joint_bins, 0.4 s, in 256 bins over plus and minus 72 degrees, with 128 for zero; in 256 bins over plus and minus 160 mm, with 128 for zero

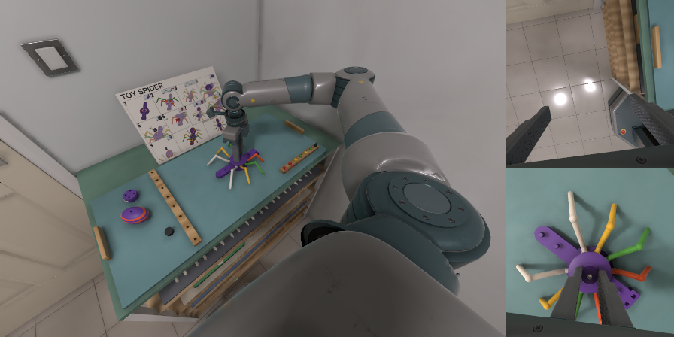R joints 84 57 -91 110 -95 85 20, 557 -331 858, 0 0 -100, 55 -84 0, 25. L joints 93 71 -74 121 101 -106 52, 469 401 1034, 0 0 -100, 0 -100 0, 128. Torso joints 662. Base. Head -39 49. Camera 115 -49 1384, 51 -41 -76, -63 -78 0

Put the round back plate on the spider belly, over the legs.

128 128 128 128 128 128 127 70 128 128 128 128 128 128 128 255 128 128 128 128 128 128
